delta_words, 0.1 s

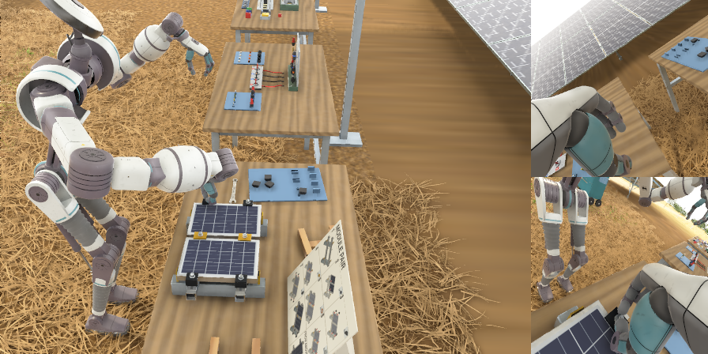R -187 1119 1480, 0 100 -1, -42 1 91, 0, tips 23 43 133, 27 72 136, 9 54 87. L -297 941 2272, 1 100 0, -100 1 3, 40, tips 21 -28 153, 33 -89 155, 9 -88 155. Base. Camera 1232, 1 56 83, 100 -2 0

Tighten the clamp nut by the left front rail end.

R down 1 near 2 tipaway 1 cw 25 open 1t502511495i502488493m500500496 L down 1 tipaway 0 close 1t500500500i500500500 B500500500
